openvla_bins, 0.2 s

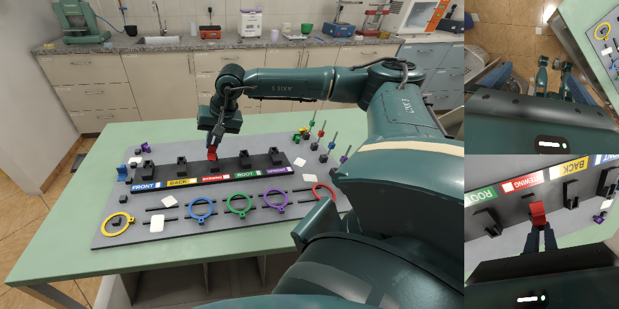R -59 -31 602, -27 62 74, -95 -7 -29, 11. L -378 125 129, 0 77 64, 73 -44 52, 110. Base. Head -43 40. Camera 463, 0 -77 -64

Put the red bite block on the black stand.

130 129 130 128 129 131 1 128 128 128 128 128 128 255 128 128 128 128 128
